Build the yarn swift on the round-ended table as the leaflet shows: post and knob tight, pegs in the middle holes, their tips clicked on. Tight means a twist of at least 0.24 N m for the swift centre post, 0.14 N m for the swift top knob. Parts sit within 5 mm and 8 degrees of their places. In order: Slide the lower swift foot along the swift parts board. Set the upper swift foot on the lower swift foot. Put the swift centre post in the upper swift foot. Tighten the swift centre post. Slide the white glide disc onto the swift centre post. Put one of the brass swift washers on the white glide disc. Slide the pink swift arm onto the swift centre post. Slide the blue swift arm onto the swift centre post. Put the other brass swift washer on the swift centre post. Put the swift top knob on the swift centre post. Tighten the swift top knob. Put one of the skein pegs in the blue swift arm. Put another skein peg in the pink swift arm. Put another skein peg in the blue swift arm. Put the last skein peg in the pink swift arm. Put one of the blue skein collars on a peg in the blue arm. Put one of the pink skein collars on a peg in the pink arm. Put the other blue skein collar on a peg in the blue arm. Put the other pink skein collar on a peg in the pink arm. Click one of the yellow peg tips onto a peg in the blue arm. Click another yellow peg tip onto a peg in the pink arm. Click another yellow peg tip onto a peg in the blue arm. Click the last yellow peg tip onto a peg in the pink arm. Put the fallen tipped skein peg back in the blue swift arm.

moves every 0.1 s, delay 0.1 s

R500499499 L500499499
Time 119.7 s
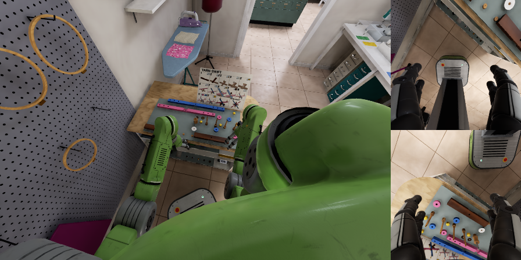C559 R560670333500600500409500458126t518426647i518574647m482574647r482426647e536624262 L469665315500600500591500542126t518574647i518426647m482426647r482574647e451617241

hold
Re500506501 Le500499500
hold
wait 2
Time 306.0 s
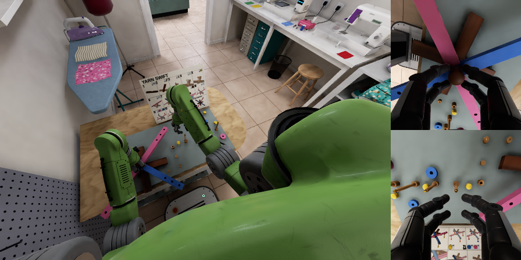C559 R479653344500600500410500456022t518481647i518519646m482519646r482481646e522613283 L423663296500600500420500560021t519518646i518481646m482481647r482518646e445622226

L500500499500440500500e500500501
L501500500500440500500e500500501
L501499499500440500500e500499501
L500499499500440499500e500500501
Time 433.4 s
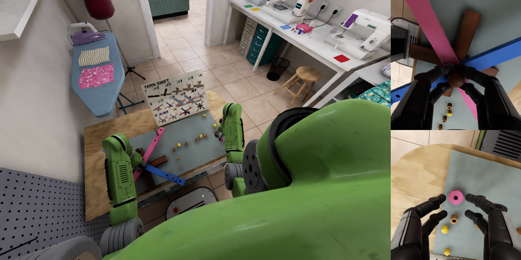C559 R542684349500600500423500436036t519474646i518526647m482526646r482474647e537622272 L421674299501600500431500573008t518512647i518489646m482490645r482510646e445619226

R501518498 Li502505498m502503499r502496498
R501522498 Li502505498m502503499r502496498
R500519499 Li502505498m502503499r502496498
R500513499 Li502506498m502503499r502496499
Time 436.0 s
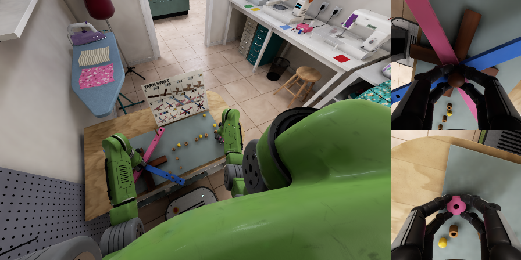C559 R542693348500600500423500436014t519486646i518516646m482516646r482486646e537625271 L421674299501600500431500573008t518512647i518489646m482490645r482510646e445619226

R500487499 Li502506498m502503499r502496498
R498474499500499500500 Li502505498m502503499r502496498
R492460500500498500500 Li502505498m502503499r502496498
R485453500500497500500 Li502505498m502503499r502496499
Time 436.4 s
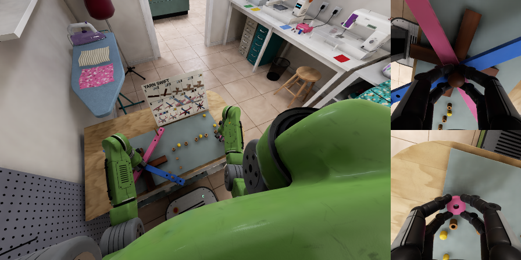C559 R540684348500600501424500435014t519486646i518516646m482516646r482486646e537622271 L421674299501600500431500573008t518512647i518489646m482490645r482510646e445619226

R474453500500496500500 Li502506498m502503499r502496499
R463459500499496500500 Li502506498m502503499r502496499
R453468501499496500500 Li502506498m502503499r502496498
R447477502499496500500 Li502505498m502503499r502496498
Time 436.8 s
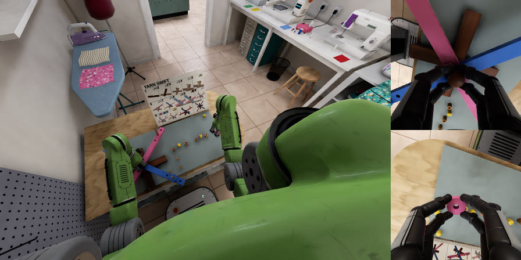C559 R526667349501600501427501431014t519486646i518516646m482516646r482486646e535617273 L421674299501600500431500573008t518512647i518489646m482490645r482510647e445619226

R444483501499496501500 Li502505498m502503499r502496498
R444486500500496501500 Li502505498m502503499r502496499
R444487500500496501500 Li502506498m502503499r502496499
R443487501500496501500 Li502506498m502503499r502496499
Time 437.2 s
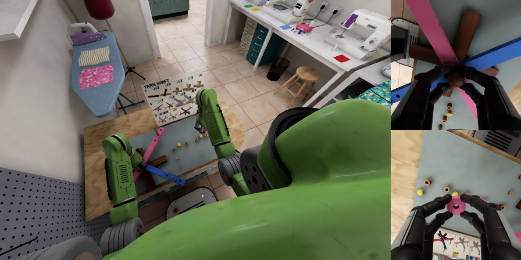C559 R503661349501600500432501427014t519486646i518516646m482516646r482486646e530615279 L421673299501600500431500573008t518512647i518489646m482490645r482510647e445619226

R443487501500496501500 Li502506498m502503499r502496498
R443487501500496501500 Li502505498m502502499r502496498
R443487501500496501500 Li502505498m502502499r502496498
R443486501500495501500 Li502505498m502502499r502497499
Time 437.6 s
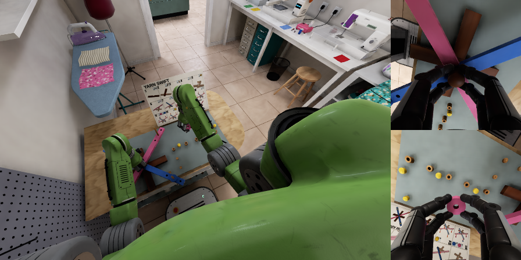C559 R479656350501600500436501423014t519486646i518516646m482516646r482486646e520611287 L422674299501600500431500573008t518512647i518489646m482490645r482510646e445619226

R443486500500496501500 Li502505498m502503499r502497499
R443487500500496501500 Li502505498m502503499r502497499
R443487501500496501500t499509497i501484494m501487495r501516494e466484519 Li502505498m502503499r502496499
R444487501501496501500i501484494m501487495r501516494e464481517 Li502505498m502502499r502496499
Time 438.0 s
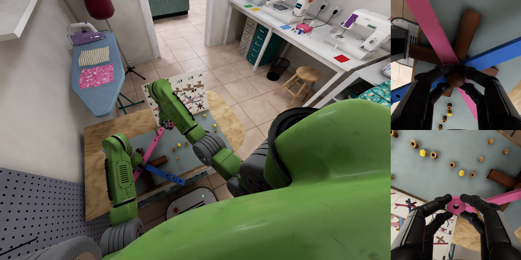C559 R456651350501600499441500420014t519486646i518516646m482516646r482486646e506605295 L422674298501600500431500573008t518512647i518489646m482490645r482510646e445619225

R445490501501496502500i501484493m501487494r501516493 Li502505498m502502499r502496499
R449493501500496502500t499509496i501484494m501487495r501516493 Li502505498m502503499r502497498
R461499501500497501500i501484494m501487495r501516493 Li502505498m502503499r502497498
R475505500501498501500i501484494m501487495r501516493 Li502505498m502503499r502497498
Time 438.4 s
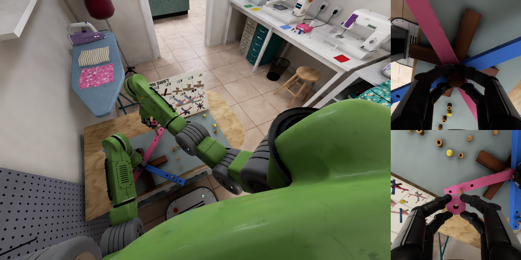C559 R435648351501600499445500417014t519485646i518516646m482516646r482486647e492598301 L422673298501600500431500573008t518512646i518489646m482490645r482510646e446619225

R487506499i502484494m502487495r502516493 Li502505498m502503499r502496499
R495503500i502484494m502487495r502516493 Li502507497m502504498r502495498
R499500500i502484494m502487495r502516493 Lt499496498i502508497m502506498r502494498
Ri502484494m502487495r502516493 Lt500497499i502505498m502503499r502496499
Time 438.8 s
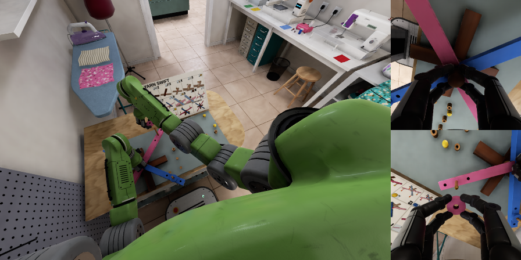C559 R431650351501600500446500416014t519486646i518516646m482516646r482486646e490598301 L422673298501600500431500573007t518512646i518489646m482490645r482510646e446619225

Ri502484494m502487495r502516493 Li502505498m502503499r502496499
Ri502484494m502487495r502516493 Li502506498m502503499r502496499
R501500499i502484494m502487495r502516493 Li502506498m502503499r502496498
R508500494i502484494m502487495r502516493 Li502505498m502503499r502496498
R515501489500499501500i502484494m502487495r502516493 Li502505498m502502499r502497499
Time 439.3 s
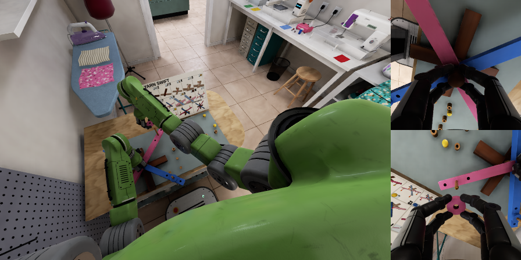C559 R433650350500600500445500416014t519486646i518516646m482516646r482486646e491599300 L422673298501600500431501573007t519512646i518489646m482490645r482510646e446619225

R517502488i502484494m502487495r502516493 Li502505498m502503499r502496499
R514502489i502484494m502487495r502516493 Li502506498m502504499r502496499
R508501494i502484494m502487495r502516493 Li502505498m502503499r502496499
R503501497i502484494m502487495r502516493 Li502505498m502502499r502496498
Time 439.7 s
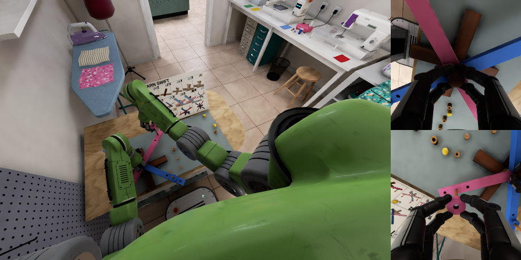C559 R438651346499600500446500416014t519486646i518516646m482516646r482486646e496603297 L422673298501600500431500573007t519512647i518489646m482490645r482510647e445619225

Ri502484494m502487495r502516493 Li502505498m502502499r502496498
Ri502484494m502487495r502516493 Li502505498m502503499r502496498
Ri502484494m502487495r502516493 Li502505498m502503499r502497499
R501501499501501500500i502484494m502487495r502516493 Li502505498m502503499r502497499
R501503499i502484494m502487495r502516493 Li502505498m502503499r502497499
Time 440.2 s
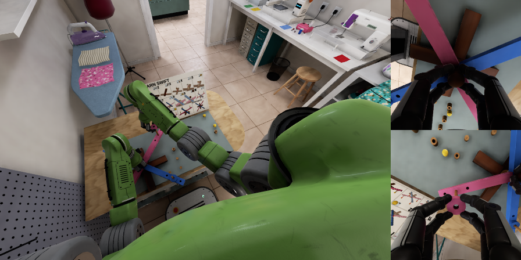C559 R438651346499600500446500416014t519486646i518516646m482516646r482486646e496603296 L422673298501600500431500573007t519512647i518489646m482490645r482510646e446619225

R501504499i502484494m502487495r502516493 Li502505498m502503499r502497499
R501504500i502484494m502487495r502516493 Li502505498m502503499r502497499
R501505500i502484494m502487495r502516493 Li502505498m502503499r502496499
R501505499i502484494m502487495r502516493 Li502505498m502503499r502496499
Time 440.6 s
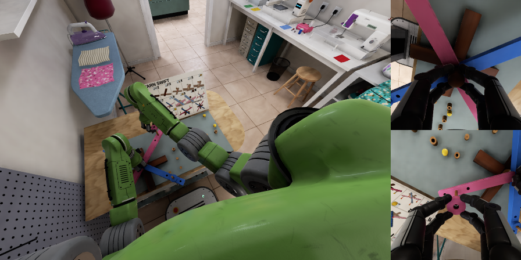C559 R438653346500600501445500416014t519486646i518516646m482516646r482486646e496605296 L422673298501600500431500573007t519512647i518489646m482490645r482510646e446619225

R500504499i502484494m502487495r502516493 Li502505498m502503499r502496499
R500504499i502484494m502487495r502516493 Li502505498m502503499r502497498
R501504499i502484494m502487495r502516493 Li502505498m502503499r502497498
R501505499i502484494m502487495r502516493 Lt499498499i502505498m502502499r502497498
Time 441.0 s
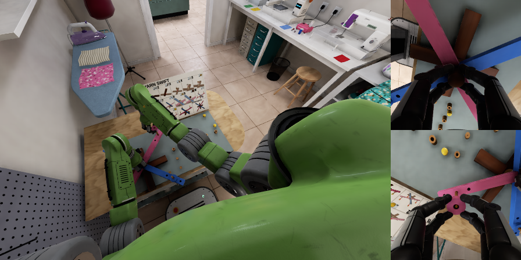C559 R438656346500600501445500416014t519486646i518516646m482516646r482486646e496606296 L422673298501600500431500573007t519512647i518489646m482490645r482510646e446619225

Ri503484494m503487495r503516493 Li502505498m502503499r502497499
Ri503484494m503487495r503516493 Li502505498m502503499r502496499
Ri503484494m503487495r503516493 Lt499497499i502506498m502503499r502496499
Ri503484494m503487495r503516493 Li502506498m502504499r502495499
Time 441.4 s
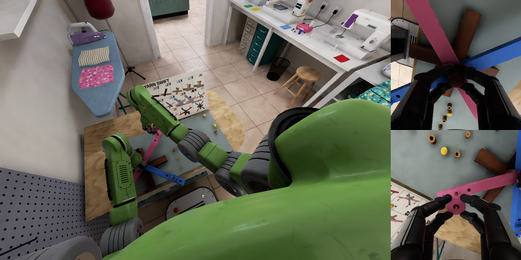C559 R438657346500600501445500416014t519486646i518516646m482516646r482486646e496606296 L422673298501600500431500573008t518512646i518489646m482490645r482510646e446619225

R501500499i503484494m503487495r503516493 Li502506498m502504499r502495498
R501509499t498509496i503484494m503487495r503516493 Li502506498m502503499r502496498
R501520499i503484494m503487495r503516493 Li502505498m502503499r502496498
R501528500i503484494m503487495r503516493 Lt500497499i502505498m502502499r502497499
R500530500500500500500i503484494m503487495r503516493 Li502505498m502502499r502497499
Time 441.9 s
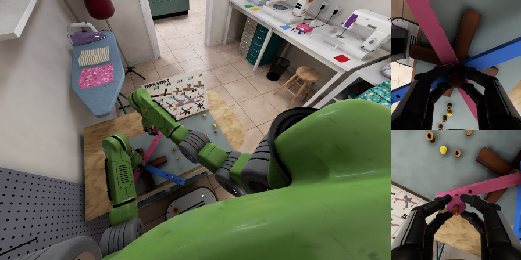C559 R438664346500600501445500416015t518485646i518516646m482516646r482486646e497609296 L422673298501600500431500573008t518512647i518489646m482490645r482510646e446619225

R501527499i503484494m503487495r503515493 Li502505498m502503499r502497499
R501521499500500500500i503484494m503487495r503515493 Li502505498m502503499r502496499
R501512499i503484494m503487495r503515494 Li502505498m502503499r502496499
Ri503484494m503487495r503515494 Li502505498m502503499r502496499
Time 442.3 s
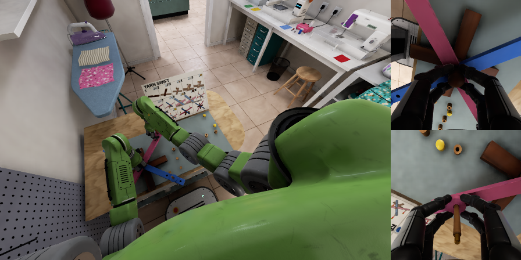C559 R438673346500600500445500416015t518485646i518516646m482516646r482486646e497612296 L422673298501600500431500573007t519512646i518489646m482490645r482510646e446619225

Ri503484494m503487495r503515494 Li502505498m502503499r502496498
Ri503484494m503487495r503515494 Li502505498m502503499r502497498
Ri503484494m503487495r503515494 Li502505498m501503499r502497498
Rt500506498i502490496m502491497r502510496 Li502505498m501503499r502497499
R500499499500501500500t500501499i500497499m500498499r500503499 Li502505498m501503499r502496499
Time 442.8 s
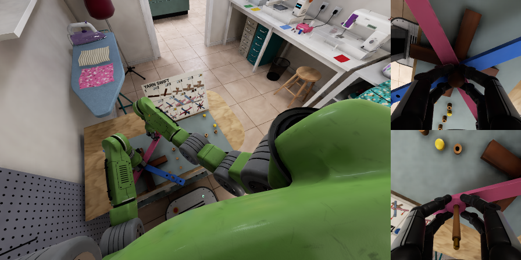C559 R438673346500600500445500416015t518485646i518516646m482516646r482486646e497613296 L422673298501600500431500573007t519512646i518489646m482490645r482510646e446619225

Rt500499500i500501500m500501500r500499500 Li502505498m502503499r502496499
R501499500500500500500t500499500i500501500m500501500r500499500 Li502505498m502503499r502496499
Rt500498500i500502500m500502500r500498500 Li502505499m501503499r502496499
Rt500498500i500502500m500502500r500498500 Li502505499m501503499r502496499
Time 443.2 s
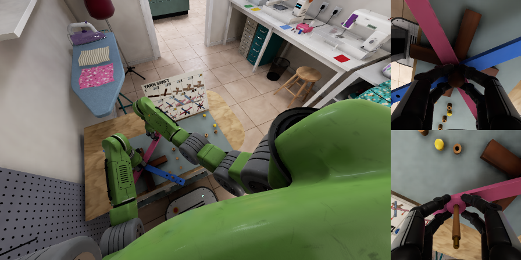C559 R438673346500600500445500417020t518483646i518519647m482518646r482484647e497612296 L422673298501600500431500573008t519512646i518489646m482490645r482510646e446619225

Rt500493500i500506500m500507500r500491500 Li502505498m501503499r502496498
Rt500492500i500508499m500508500r500489499 Li502505498m501503499r502497499
Ri500506500m500506501r500492500 Li502505498m501503499r502497499
Ri500503500m500502500r500497500 Li502505498m501503499r502497499
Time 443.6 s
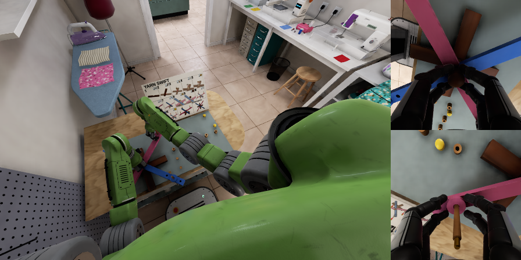C559 R438673346500600500445500417035t518475646i518525646m482525646r482474646e497612296 L422673298501600500431500573007t519512646i518489646m482490645r482510646e446619225

Rt500500501i500500501 Lt499498499i502504498m501502499r502497499
R500490499t500501500i500498500m500498500r500502500 Lt500499499i501502499m501501499r501498499
R500477499t500505499i500492498m500492498r500508498 Lt500501500i500499500m500499500r500501500
R501461499t500502500i500498500m500498500r500502500
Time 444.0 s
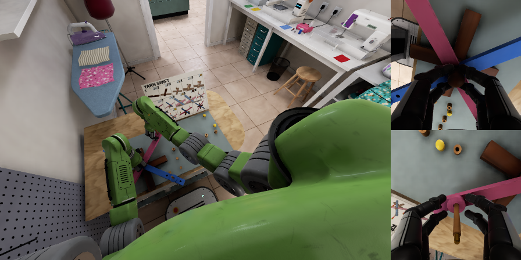C559 R438669346500600500445500417031t518476646i518523646m482523646r482476646e497611296 L422673298501600500431500573009t519513646i518488646m482489645r482510646e446619225

R501451499500501500500t500504499i500495499m500496499r500505499 Lt500502500i500498500m500498500r500502500
R506447498500509500500t500499501i500502501m500502501r500498501 Lt500503500i500498500m500497500r500503500
R514450497499520500500m500502501 Lt500504500i500496500m500496500r500505500
R528473495499527499500e516492495 Lt500509500i500490500m500489501r500513500e500501501
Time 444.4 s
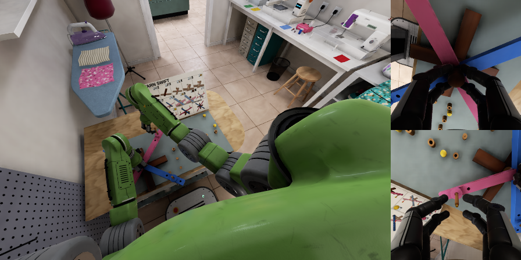C559 R440649346499600501434500425029t518477647i518522646m482522646r482478646e498604296 L422673298501600500431501573015t519516646i518486646m482487645r482513646e446619225

R541503493499530499500 Lt500506500i500489500m500491501r500513500
R549525491499530499500 Li500493500r500509500
R550532491499530499500 L502499500500501500500i500498500r500502500
R545537492499530499500 L501499500500507500500r500498500
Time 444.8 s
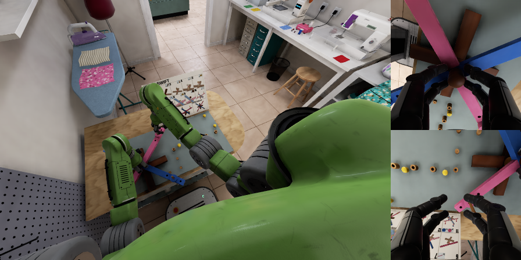C559 R458655343499600500409500459030t518477647i518523646m482523646r482477646e510613289 L422674298501600500432501573030t519522646i518477646m482478646r482525646e445620226

R537543493499530499500 L500499500500515501500i500501500
R525548495500528499500 L500499499500519501500
R513550497500526500500 L500499499500521501500
R505542499500518500500 L499499500500515501500
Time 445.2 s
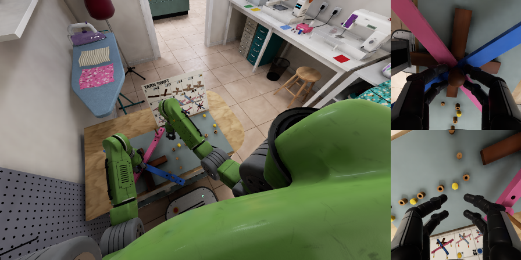C559 R469675341500600500400500498031t518477647i518523646m482523646r482477646e518625283 L421674298500600500452500588029t519522646i518477646m482478646r482523646e445619226

R501530499500508500500 L500499500500507500500
R500517499
R501509499
hold
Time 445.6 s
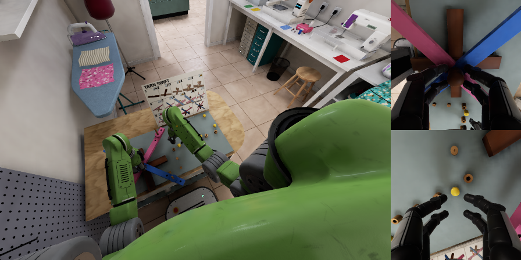C559 R470684341500600499400500506031t518477647i518523646m482523646r482477646e519629283 L422674299500600500457500590029t519522646i518477646m482478646r482523646e445618226

hold
hold
R500511499501500500500
R500522500
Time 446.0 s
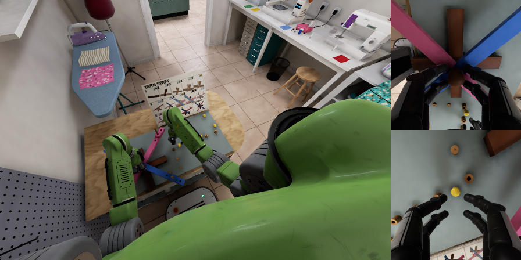C559 R470686341500600500400500505031t518477647i518523646m482523646r482477646e519629282 L421674299500600500457500590029t519522646i518477646m482478646r482523646e445618226

R501523499
R501517500
R501511499
R500505499
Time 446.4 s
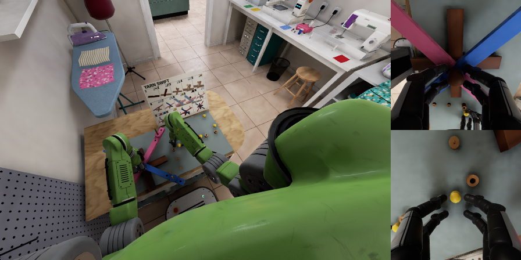C559 R470694341500600500400500505031t518477647i518523646m482523646r482477646e520631282 L421674299500600500457500590029t519522646i518477646m482478646r482523646e445618226

hold
hold
Rt500503500i500498500m500498500r500503500
Rt500506500i500496500m500495500r500505500
R501500500i500495500
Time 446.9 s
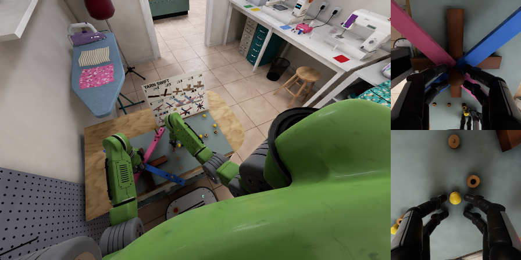C559 R470694341500600500400500505027t518478647i518521646m482521646r482479647e519631282 L421674299500600500457500590029t519522646i518477646m482478646r482523646e445618226

Rt500506499i500495500m500495500r500505500
Rt500506499i500495500m500495500r500505500
Rt500506500i500495500m500495500r500505500
Rt500500499i500501500m500495500r500505500
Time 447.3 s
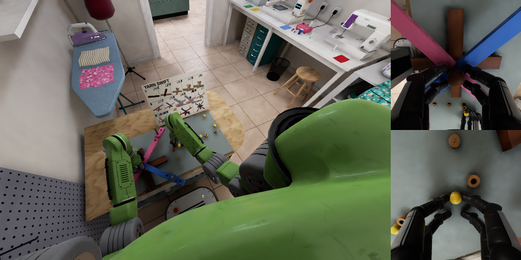C559 R470694341500600500400500505018t518483647i518517647m482515647r482485647e519631282 L421674299500600500457500590029t519522646i518477646m482478646r482523646e445618226

Rt500500499i500501500m500495500r500505500
Rm500495500r500505500
Rm500495500r500505500
Rm500495500r500505500
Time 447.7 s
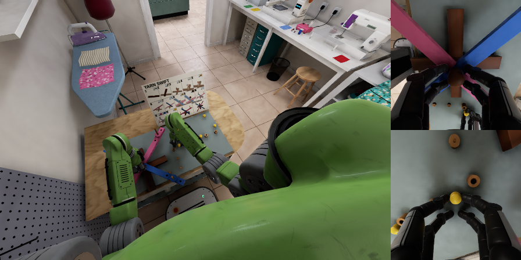C559 R470694341500600500400500505020t518482646i518518647m482509647r482489647e519631282 L421674299500600500457500590029t519522646i518477646m482478646r482523646e445618226

Rm500495500r500506500
Rm500496500r500507499
R499501499500501501500t500509497i500485495m500488494r500515493
Rt500519492i500472487m500476485r500528484
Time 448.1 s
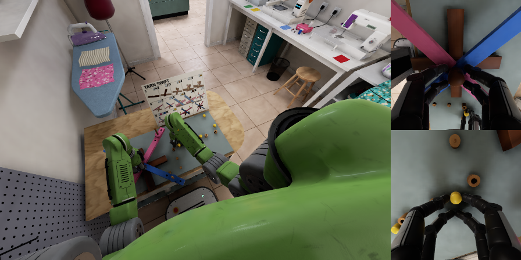C559 R470694341500600500400500506018t518483646i518517647m482505646r482492647e519631282 L421674299500600500457500590029t519522646i518477646m482478646r482523646e445618226

R500500499500500500500t500526486i500463478m500467475r500535474
Ri500465480r500534476
Rt500526486i500465480m500468477r500534476
R501497499t500526487 Lt500497500i500502500m500502500r500498500
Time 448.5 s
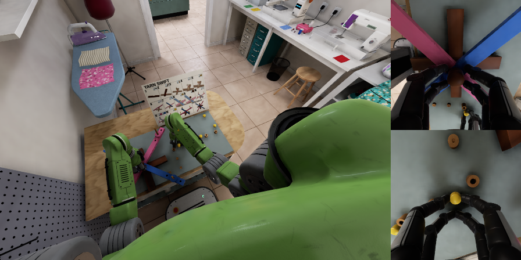C559 R470694341500600500400500506015t518485645i518515646m482503645r482494646e520631282 L421674299500600500457500590029t519522646i518477646m482478646r482523646e445618226

R501486499500499500500 L500501499t500498499i500503499m500503499r500497499
R500473498500498500500 L500503499t500494498i500509497m500509497r500491497
R499460491500497500500 L500504499t499500500i500500501m500500501r500500501
R499452483500495500500 L501504499t500496499i500505499m500505499r500495499
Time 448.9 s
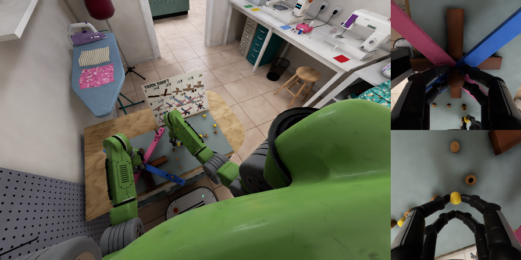C559 R470684339500600501400500504015t518485645i518515646m482503645r482494646e520629281 L421674299500600500457500590019t519518645i518483645m482483645r482517645e445619226

R499452472500495500500 L501505499t500492498i500511497m500511497r500489497
R498457464499495500500 L501506499t500488496i500516494m500516494r500484494
R497465456499494499500 Lt500491497m500513495
R496472450499494499500 L500505499t500497500i500506499m500505499r500495499
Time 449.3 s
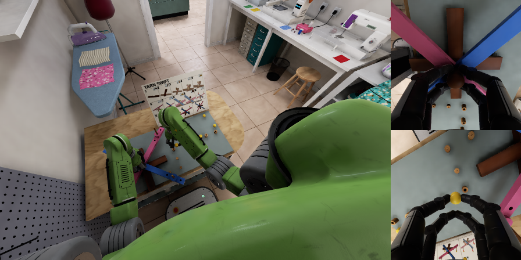C559 R469666326499600501400499496015t518485645i518515646m482503645r482494646e523625275 L421675299500600500457500590008t519512643i518488643m482489643r482510643e445619226

R495476447499494499500 Lt500505503i500495503m500494503r500506503
R496477447499494499500 Lt500506503i500494503m500492503r500508503
R496478449498495499500
R496480452498495500500
